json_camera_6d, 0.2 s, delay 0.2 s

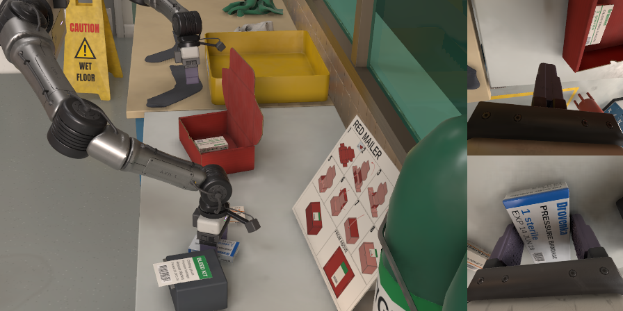R -46 216 1651, -1 87 50, -28 48 -83, 68. L -128 -235 2163, 9 97 23, 11 22 -97, 0. Camera 1827, 1 -87 -50
{"right": {"position": [-0.046, 0.216, 1.651], "rotation": [0.960, 0.147, -0.237, -0.279, 0.479, -0.832], "gripper": 0.068}, "left": {"position": [-0.128, -0.235, 2.163], "rotation": [0.990, -0.109, 0.088, 0.110, 0.216, -0.970], "gripper": 0.000}}

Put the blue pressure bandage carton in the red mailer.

{"right": {"position": [-0.046, 0.216, 1.651], "rotation": [0.960, 0.147, -0.237, -0.279, 0.479, -0.832], "gripper": 0.062}, "left": {"position": [-0.128, -0.235, 2.163], "rotation": [0.990, -0.109, 0.088, 0.110, 0.216, -0.970], "gripper": 0.000}}
